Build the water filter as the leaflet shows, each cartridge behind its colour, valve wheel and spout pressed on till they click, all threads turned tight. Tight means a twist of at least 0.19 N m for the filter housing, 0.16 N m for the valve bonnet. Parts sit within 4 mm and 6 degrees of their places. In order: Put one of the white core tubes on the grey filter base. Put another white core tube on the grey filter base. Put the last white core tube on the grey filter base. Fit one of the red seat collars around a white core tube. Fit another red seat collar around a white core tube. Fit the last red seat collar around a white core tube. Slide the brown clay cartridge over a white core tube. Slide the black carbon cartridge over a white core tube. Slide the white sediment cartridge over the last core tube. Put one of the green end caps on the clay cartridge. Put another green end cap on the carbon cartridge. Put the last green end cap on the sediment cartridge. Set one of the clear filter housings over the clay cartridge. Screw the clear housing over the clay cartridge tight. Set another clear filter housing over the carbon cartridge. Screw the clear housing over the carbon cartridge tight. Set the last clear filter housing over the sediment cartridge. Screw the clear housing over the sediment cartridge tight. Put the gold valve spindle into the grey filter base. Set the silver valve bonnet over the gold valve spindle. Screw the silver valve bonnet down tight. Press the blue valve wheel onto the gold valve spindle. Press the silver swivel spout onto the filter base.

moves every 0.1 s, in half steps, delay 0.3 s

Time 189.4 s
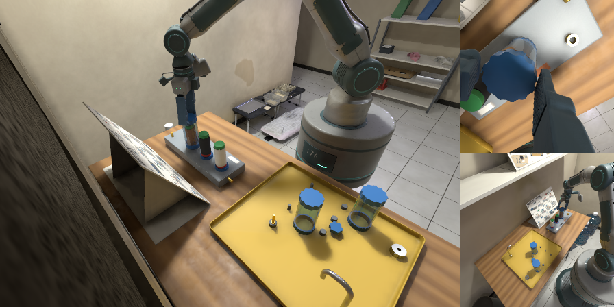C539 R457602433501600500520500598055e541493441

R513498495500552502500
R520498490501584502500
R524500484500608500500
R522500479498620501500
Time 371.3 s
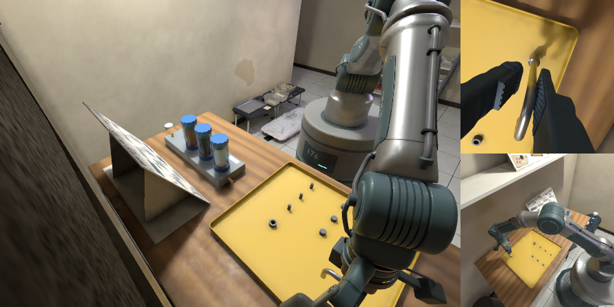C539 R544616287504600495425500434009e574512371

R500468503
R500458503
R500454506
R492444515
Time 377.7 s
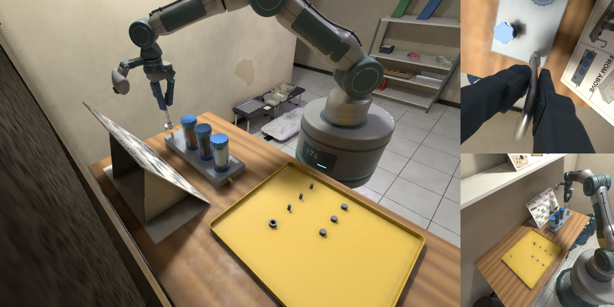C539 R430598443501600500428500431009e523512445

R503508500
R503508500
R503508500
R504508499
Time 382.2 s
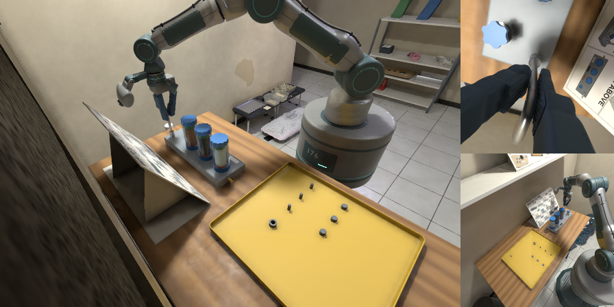C539 R430609443500600500428500430009e520515445

hold
R504512499
R504506499
R504500499
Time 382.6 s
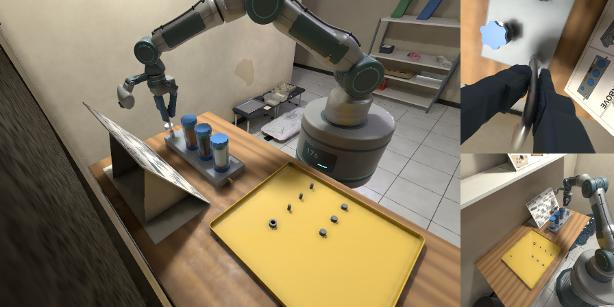C539 R430610443501600500428500430008e520516445

R504494499
hold
R504492499
hold
hold
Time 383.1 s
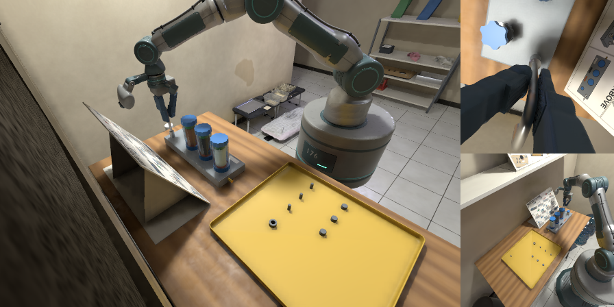C539 R430610443501600500428500430008e521515445

R504490499
R504488499
hold
hold
R504496499500500500500
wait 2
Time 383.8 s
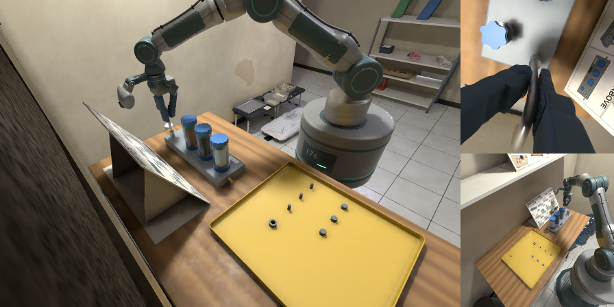C539 R430610443501600500428500430008e521514445

hold
R503496500
hold
hold
hold
R503496500500500500513
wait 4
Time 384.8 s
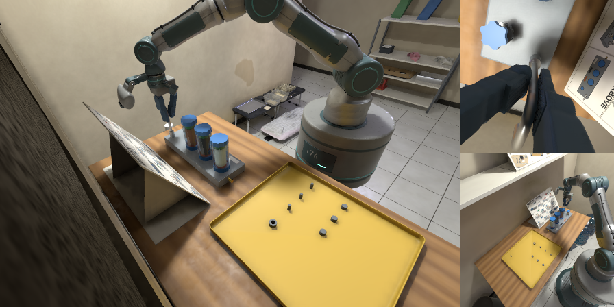C539 R430610443501600500428500430014e521515445

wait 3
R504498501
hold
hold
R503492500500500500523
R500484497
R500468497
R503454497
R504442499
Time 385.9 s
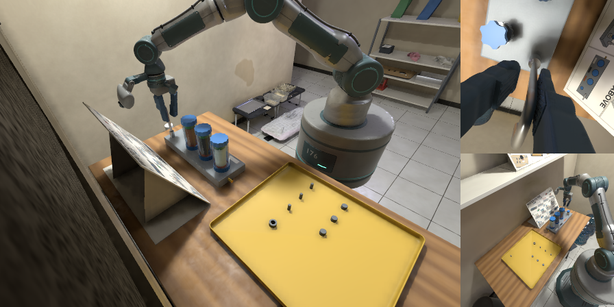C539 R430609443501600500428500430029e521515445

R503438500
R503434500
R503432500
R504418499
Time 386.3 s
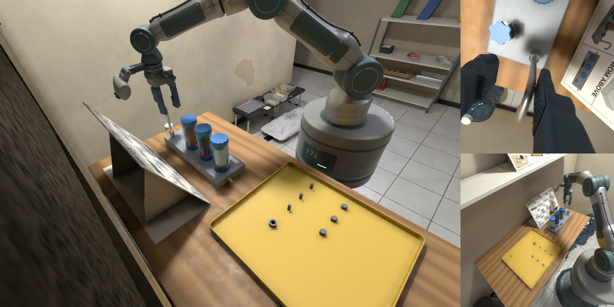C539 R430599443501600500428500430044e523512445

R507406496
R517406489
R528422480
R538452470
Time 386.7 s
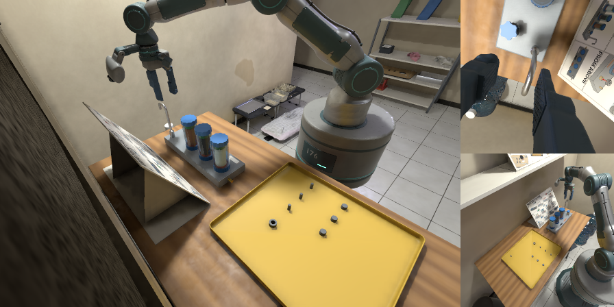C539 R430583443500600500428500430044e525509445

R542480469
R532506476
R520516486
R510516496
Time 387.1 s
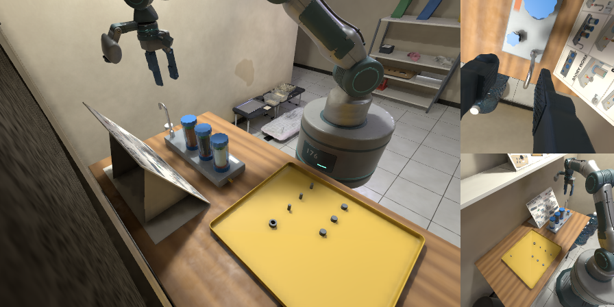C539 R437572437500600500428500430044e532502443

hold
hold
R504496499
hold
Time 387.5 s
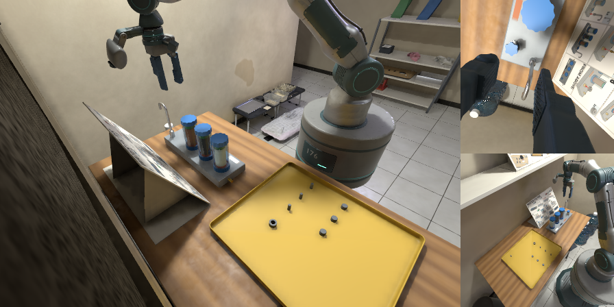C539 R439575436501600500429500430044e533500442

hold
hold
R503496497
hold
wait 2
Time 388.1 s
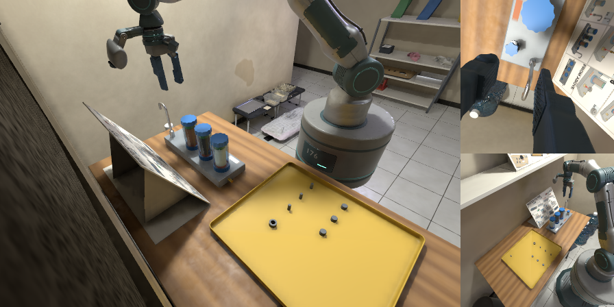C539 R439575435501600500429500430044e533500442

hold
hold
hold
hold
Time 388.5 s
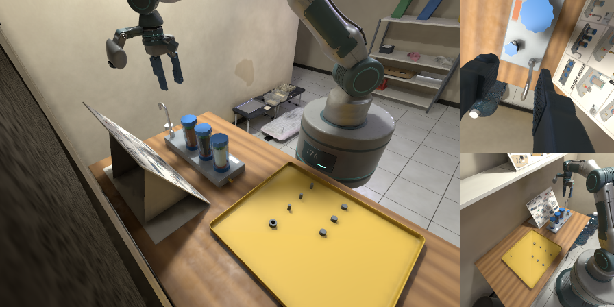C539 R439575435501600500429500430044e533500442

hold
hold
hold
hold
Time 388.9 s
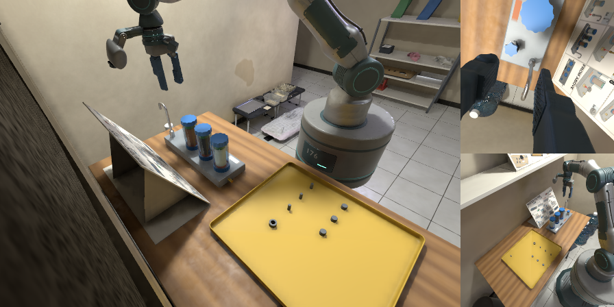C539 R439575435501600500429500430044e533500442

done
